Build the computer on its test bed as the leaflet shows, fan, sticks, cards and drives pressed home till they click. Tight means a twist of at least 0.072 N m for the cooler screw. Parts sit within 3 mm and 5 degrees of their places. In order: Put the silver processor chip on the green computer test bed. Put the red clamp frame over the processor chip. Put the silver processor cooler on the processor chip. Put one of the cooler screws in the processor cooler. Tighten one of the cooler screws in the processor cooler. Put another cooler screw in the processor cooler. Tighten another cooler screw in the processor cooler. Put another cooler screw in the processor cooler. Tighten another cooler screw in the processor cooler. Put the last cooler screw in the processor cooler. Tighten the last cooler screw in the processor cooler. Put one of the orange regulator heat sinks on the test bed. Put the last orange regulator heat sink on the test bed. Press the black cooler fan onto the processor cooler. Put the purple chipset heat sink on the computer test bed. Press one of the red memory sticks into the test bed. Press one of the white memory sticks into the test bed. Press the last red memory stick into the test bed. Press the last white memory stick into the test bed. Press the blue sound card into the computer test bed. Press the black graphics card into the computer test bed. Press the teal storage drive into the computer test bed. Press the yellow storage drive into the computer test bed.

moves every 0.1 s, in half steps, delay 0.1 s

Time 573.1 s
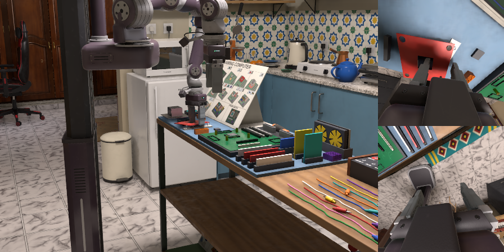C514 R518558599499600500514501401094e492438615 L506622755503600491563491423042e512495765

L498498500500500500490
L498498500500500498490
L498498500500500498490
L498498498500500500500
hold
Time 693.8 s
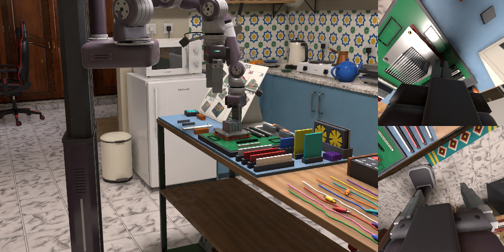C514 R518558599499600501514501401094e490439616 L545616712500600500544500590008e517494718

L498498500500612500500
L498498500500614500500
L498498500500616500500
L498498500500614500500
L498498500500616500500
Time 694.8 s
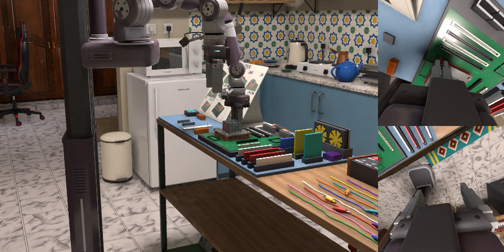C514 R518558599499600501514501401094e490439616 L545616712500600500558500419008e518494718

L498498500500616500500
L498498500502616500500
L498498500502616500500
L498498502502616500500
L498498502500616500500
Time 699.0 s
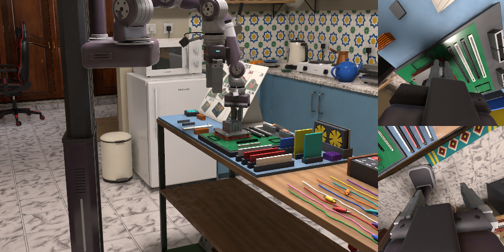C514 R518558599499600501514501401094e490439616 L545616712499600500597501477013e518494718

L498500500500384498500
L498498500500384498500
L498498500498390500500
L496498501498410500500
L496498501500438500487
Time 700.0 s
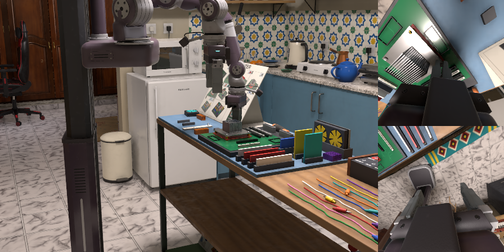C514 R518558599499600501514501401094e490439616 L545616712500600499542501591007e518494718

L498498500500594498500
L498498500500614500500
L498498500502616500500
L498498500500618500500
L498498500500618500500
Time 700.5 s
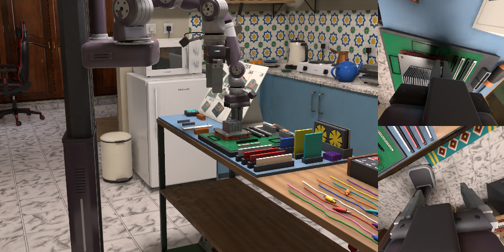C514 R518558599499600501514501401094e490439616 L545616712500600500594500533007e518494718

L498498500500616500500
L498498500500616500500
L498498500500616500500
L498498500500618500500
L498498500500618500500
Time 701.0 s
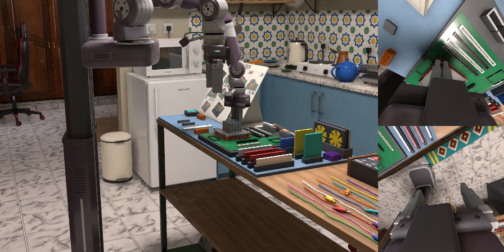C514 R518558599499600501514501401094e490439616 L545616712500600500573500432007e518494718

L498498500500616500500
L498498500500618500500
L498498500500618500500
L498498500502616500500
L498498500502616500500
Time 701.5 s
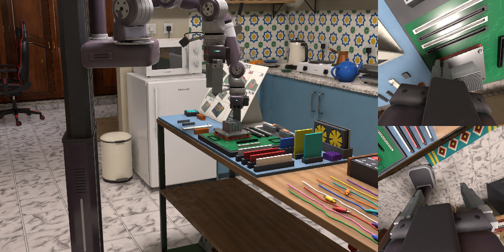C514 R518558599499600501514501401094e490439616 L545616712499600500472500404007e518494718

L498498500500618500500
L498498500500618500500
L498498502500616500500
L498498502500618500500
L498498500500618498500
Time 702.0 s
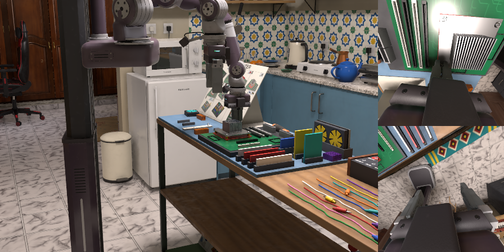C514 R518558599499600501514501401094e490439616 L545616712500600500402500481007e518494718

L498498500500618498500
L498498502500618500500
L498498502500614500500
L498498500500592498500
L498498500500564498500
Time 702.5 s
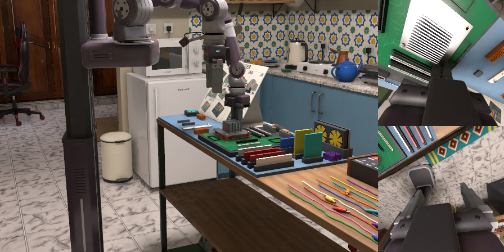C514 R518558599499600501514501401094e490439616 L545616712500600500437500578007e517494718

L498498500500534500500
hold
hold
L498498502500500498510
L498498502500500498506
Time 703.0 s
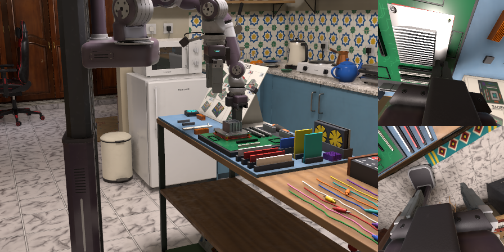C514 R518558599499600501514501401094e490439616 L545616712500600500463500593007e517494718

hold
hold
hold
hold
L498482500
L498464500
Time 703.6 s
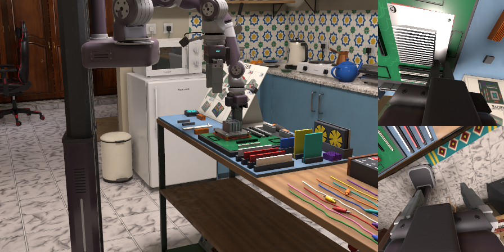C514 R518558599499600501514501401094e490439616 L545616712500600500463500593013e517494718

L498452500
L495450505500496500500
L487460517500474502500
L482472530500450502511
L477486539500436500500
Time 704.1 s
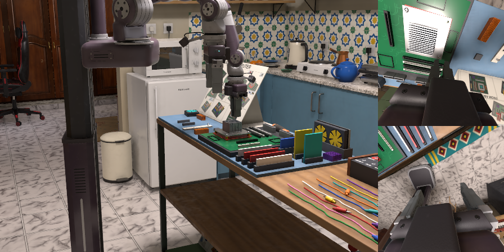C514 R518558599499600501514501401094e490439616 L544604714500600500451500587013e516483719

Re498500500 L476496542500430500500e506486527
L474504542500428500500
L474506542500428500500
L474508542500428500500
L473508540500428500500
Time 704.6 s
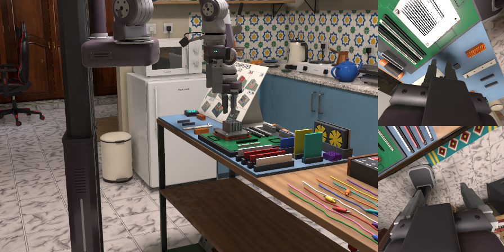C514 R518558599499600501514501401094e490439616 L538604725500600500408500538024e516480726

L474508542500428500500
L474508542500428500500
L474508542500430500500
L474508542500430500500
L474508542500428500500
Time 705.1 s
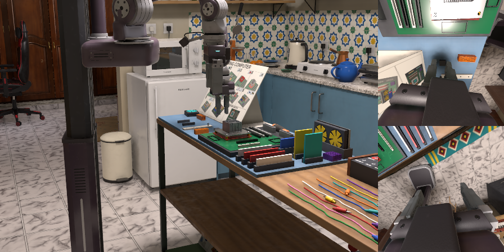C514 R518558599499600501514501401094e490439616 L531607736500600500404500472024e516481735

L473508540500428500500
L473508540500428500500
L476508542500428500500
L476508542500428500500
L476508542500428500500
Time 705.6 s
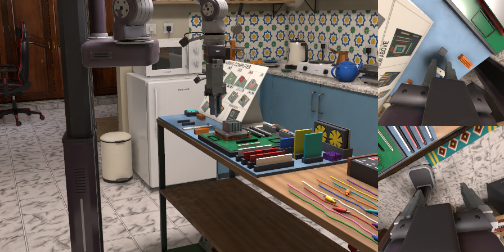C514 R518558599499600501514501401094e490439616 L525610747500600500443500418024e514482744

L473508540500428500500
L473508540500430500500
L475506540500434500500
L478506533500442500500
L484504520500464500500
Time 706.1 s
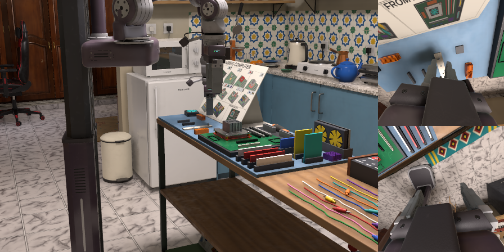C514 R518558599499600501514501401094e490439616 L519612758500600500504500400024e511484755

hold
hold
hold
hold
hold
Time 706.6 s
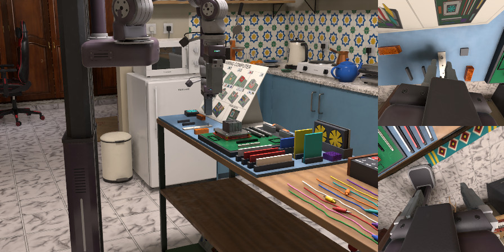C514 R518558599499600501514501401094e490439616 L518612759500600500514500401024e510485757

L498500498
hold
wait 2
Re491506506 L498522498
L499546496
L497552496
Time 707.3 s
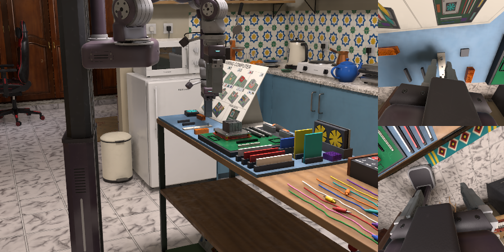C514 R518558599500600500514501401094e489440616 L518616759499600500514500401024e510487757

L500540500
L498524500
hold
hold
L498498498500500500476
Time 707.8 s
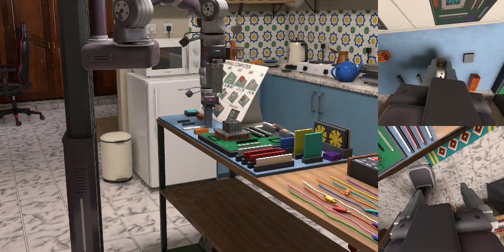C514 R518558599499600500514501401094e488440617 L518623758500600500514500401024e510496756

hold
hold
hold
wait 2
L498482500
L498464498500496498500
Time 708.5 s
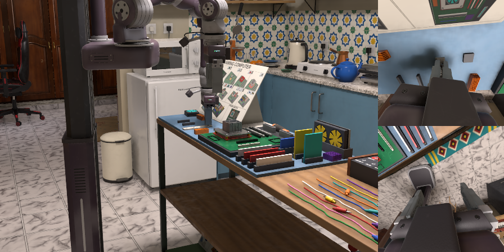C514 R518558599499600501514501401094e488440617 L518623758499600500514500401008e511496756

L500458482500476498500
L503460463498456500500
L504468448498442500500
L507478444498434500500
L507486444498432500500
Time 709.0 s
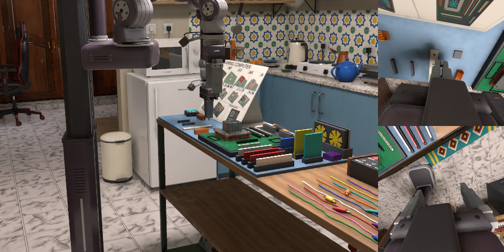C514 R518558599499600500514501401094e488440617 L518614751500600500542500409008e510487750

L507486444498432500500
L505488444498432498500
L507490444498432498500
L507490444498432500500
L505490444498432500500
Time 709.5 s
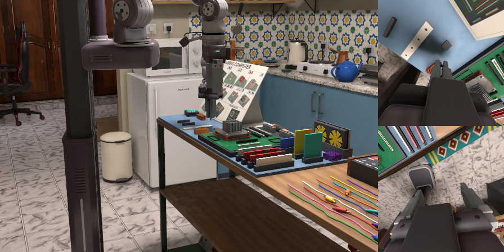C514 R518558599499600500514501401094e488440617 L520611736500600500588500453008e511483736

L507488444498432498500
L505488444498432500500
L505490444498432500500
L505490444498432500500
L505490444498432500500
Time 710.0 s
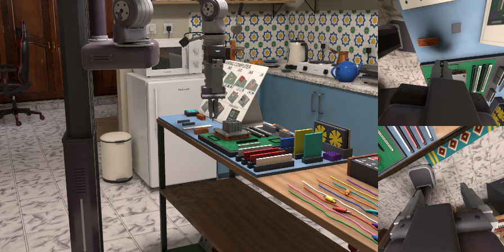C514 R518558599499600500514501401094e488440617 L522608721500600501599500515008e513481723

L505492444498432500500
L503496446498432500500
L504502448498434498500
L504516458498448498500
L502526471500462500500
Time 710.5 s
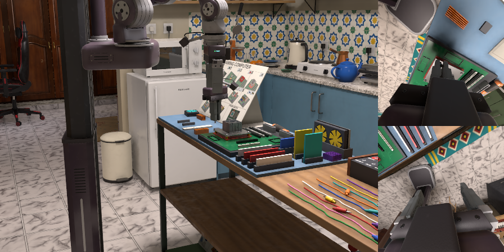C514 R518558599499600501514501401094e488440617 L523607706500600500570500571008e514480709

L503518485500480500500
hold
hold
hold
hold
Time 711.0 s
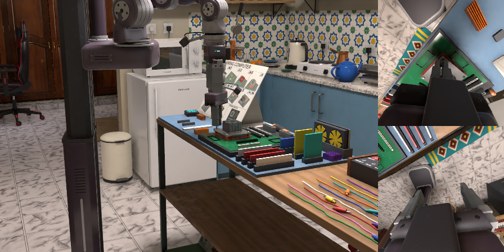C514 R518558599499600501514501401094e488440617 L524611702500600500556500583008e515484706

hold
hold
L497500505
hold
L496498503
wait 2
L497502507
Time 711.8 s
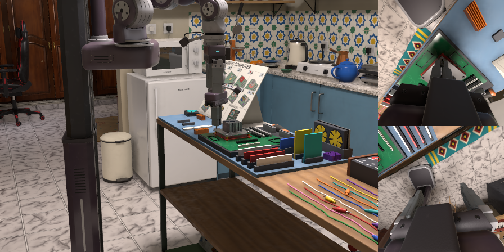C514 R518558599499600501514501401094e488440617 L524611702500600500557500582008e515484706

L496504513
L496504511
L497504507502500498500
L496506503
L496508501
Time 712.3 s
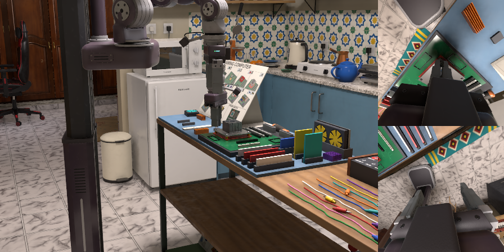C514 R518558599499600501514501401094e488440617 L524612704500600500557500582008e515485707

L498508500
L498508502
hold
L498500500
hold
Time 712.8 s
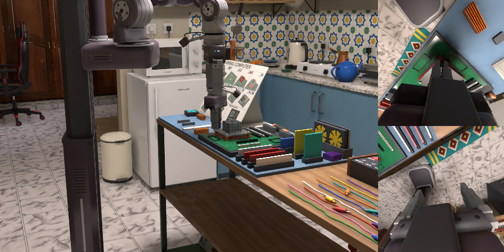C514 R518558599499600501514501401094e488440617 L523614704500600501557499582008e515487707

hold
L496502503498500500500
L496506503498508500500
L496506503498548500500
L496502503500590500500
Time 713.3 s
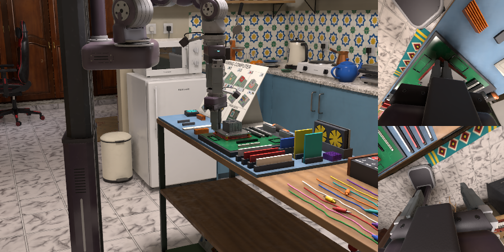C514 R518558599499600501514501401094e488440617 L523615704500600500562500578008e515488707

L496500503502608500500
L496500503502612500500
L496500503502614500500
L497500505500614500500
L495500505500612500500
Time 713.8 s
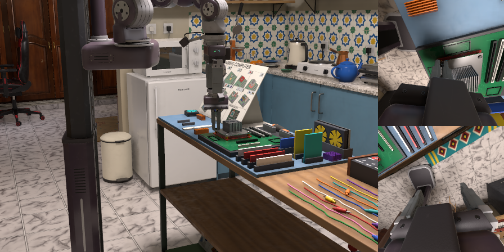C514 R518558599499600501514501401094e488440617 L523615704500600500599500488008e515488707

L495500505502612498500
L495500505502614498500
L495500505502614500500
L495500505502612500500
L495500505502612500500
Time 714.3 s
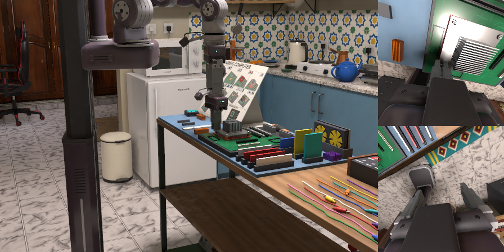C514 R518558599499600501514501401094e488440617 L524615703500600500537500407008e515488707

L495500505502612498500
L495500507502612498500
L495500507500612498500
Re502500500 L495500507500612500500e495502503
L495500507500612500500
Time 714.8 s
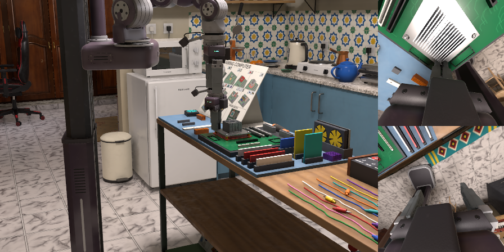C514 R518558599499600501514501401094e488440617 L524615703500600500436500423008e515488707

L495500507502612502500
L495500507502612502500
L495500507502612502500
L496500509504612501500
L498500509504614499500
